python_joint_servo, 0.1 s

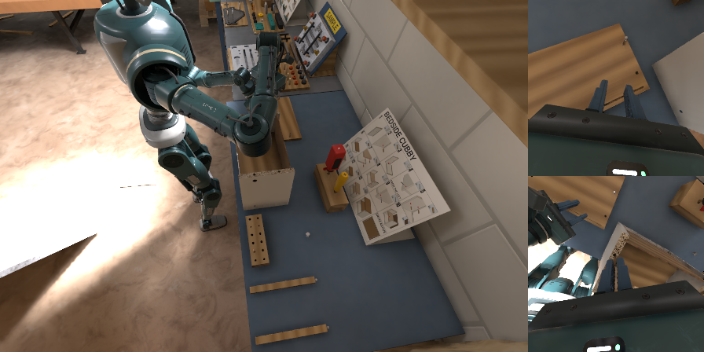R joints 86 59 -75 125 95 -101 37, 364 -227 1113, 0 -1 -100, 48 -88 1, 6. L joints 15 -2 -46 102 9 -79 3, 413 -93 904, 40 -41 -82, -73 -69 -1, 30. Torso joints 494. Base. Camera 110 -866 1712, 19 50 -85, 94 -34 1
right.servo_j([1.505, 1.034, -1.306, 2.181, 1.656, -1.770, 0.650])
right.gripper.move(0.006)
left.servo_j([0.265, -0.029, -0.805, 1.779, 0.149, -1.372, 0.044])
left.gripper.move(0.030)
torso.move(0.494)
base.move(0.000, 0.000, 0.000)

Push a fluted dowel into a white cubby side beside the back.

right.servo_j([1.502, 1.032, -1.307, 2.187, 1.655, -1.768, 0.657])
right.gripper.move(0.000)
